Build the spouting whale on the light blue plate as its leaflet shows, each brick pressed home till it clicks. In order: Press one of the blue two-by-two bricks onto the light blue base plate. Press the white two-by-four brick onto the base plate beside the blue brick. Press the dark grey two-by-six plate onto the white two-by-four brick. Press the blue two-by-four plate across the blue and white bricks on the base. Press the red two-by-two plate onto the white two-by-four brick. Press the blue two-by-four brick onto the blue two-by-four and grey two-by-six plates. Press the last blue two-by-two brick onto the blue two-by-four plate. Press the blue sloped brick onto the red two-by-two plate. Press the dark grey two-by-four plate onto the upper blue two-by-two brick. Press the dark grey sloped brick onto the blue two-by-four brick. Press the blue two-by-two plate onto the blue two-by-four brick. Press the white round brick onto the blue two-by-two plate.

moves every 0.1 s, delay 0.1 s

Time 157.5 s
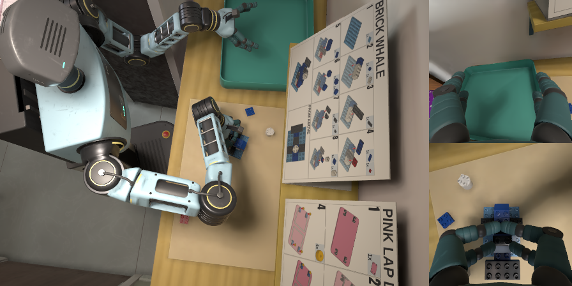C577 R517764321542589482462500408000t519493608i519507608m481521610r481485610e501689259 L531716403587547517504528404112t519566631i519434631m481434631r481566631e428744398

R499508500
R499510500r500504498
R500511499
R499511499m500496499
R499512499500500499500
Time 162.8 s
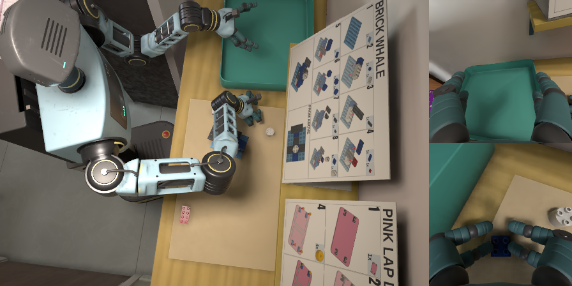C577 R541780354559579518530500405018t519483609i519517609m481518610r481481610e501697279 L531716403587547517504528404112t519566631i519434631m481434631r481566631e429744398

Rt500505500i500495500m500501499
Rt500505500i500495500r500500499
R499499499t500505500i500495500
R499498499t500505500i500495500
Rt500505500i500495500
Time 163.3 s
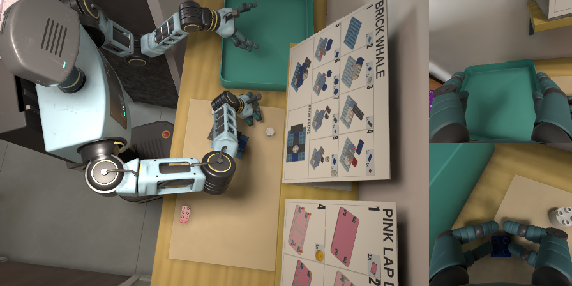C577 R541780354559579518530500405004t519491609i519510609m481519609r481481609e501697279 L531716403587547517504528404112t519566631i519434631m481434631r481566631e429744398

R499498500t500501500i500499500
R499498500t500504496i500494495m500492496r500508496
R499497500t500501498i500497498m500496499r500504499
R499496500t500501500i500499500m500500501r500500501
R499494499t500501500i500498499m500498499r500502499
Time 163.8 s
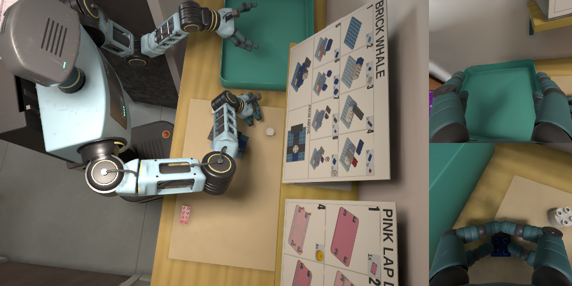C577 R541780354559579518530500405000t519494608i519507608m481518609r481482609e501696279 L531716403587547517504528404112t519566631i519434631m481434631r481566631e429744398

R499493499
Rr500503498
Rt500502499
hold
hold
